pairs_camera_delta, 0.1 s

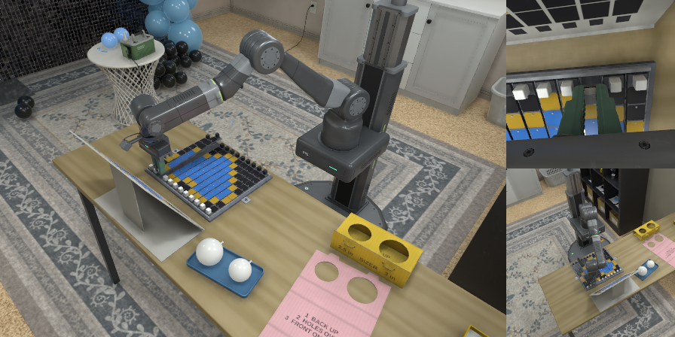R -302 1 1228, 1 74 67, -73 -45 52, 11. Base. Camera 841, 2 -77 -64

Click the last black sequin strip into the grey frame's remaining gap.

position x=+0 y=+8 z=+8 rotation rx=-0.4 ry=-0.3 rz=+0.4 grip=-11 | base forward=+0 left=+0 turn_left=+0.0
